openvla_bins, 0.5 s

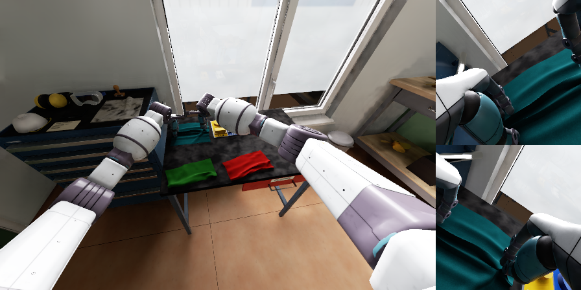R -93 -118 940, 0 70 71, -17 -70 69, 0, tips 21 54 152, 31 64 154, 6 57 153. L -273 -83 938, 0 71 70, 16 69 -70, 31, tips 21 -30 154, 30 -80 155, 6 -84 155. Base. Head -10 45. Camera 1427, 0 -71 -71

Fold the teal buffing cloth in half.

128 128 128 128 128 128 0 126 113 135 128 138 133 127 136 131 128 128 128 128 128 128 20 128 122 128 128 136 128 128 132 128 128 128 128 128 128
